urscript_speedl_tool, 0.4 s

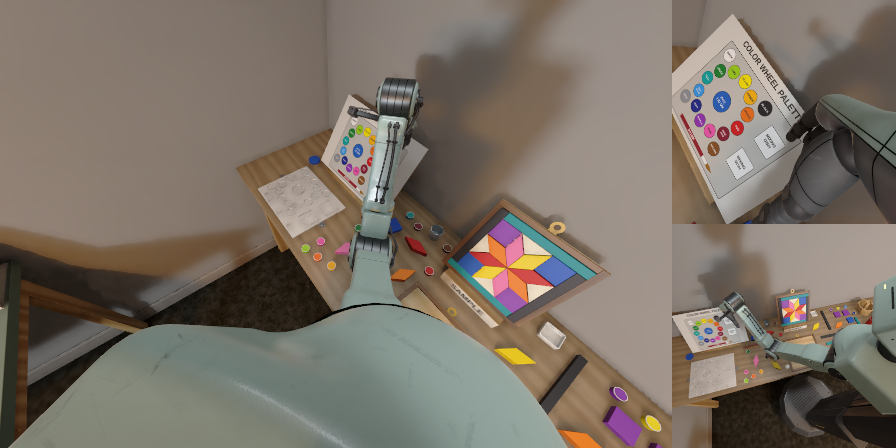R 158 477 590, 0 100 0, 44 0 90, 75, tips 20 -9 148, 20 117 150, 8 52 90, -13 48 80. Base. Camera 765, 0 82 57, 100 0 0

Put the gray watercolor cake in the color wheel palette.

speedl(in_tool([0.104, -0.144, 0.125, -0.01, -0.01, -0.18]), a=5)
rq_move(142)
set_thumb([0.001, 0.035, 0.001])
set_index([0.000, -0.037, 0.001])
set_middle([0.000, 0.000, 0.000])
set_ring([0.000, 0.000, 0.000])
set_base([0.000, 0.000, 0.000])
